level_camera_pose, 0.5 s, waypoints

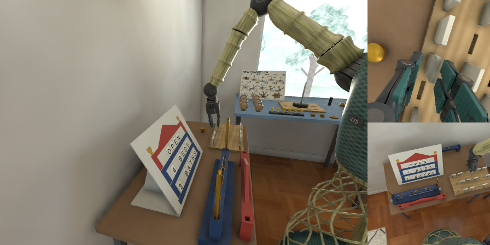R 195 451 1047, 18 98 11, 95 -14 -28, 29. Camera 515, -1 39 92, 100 2 0
R549613512518598511595486472029

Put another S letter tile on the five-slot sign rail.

R549620512518598512595485472029
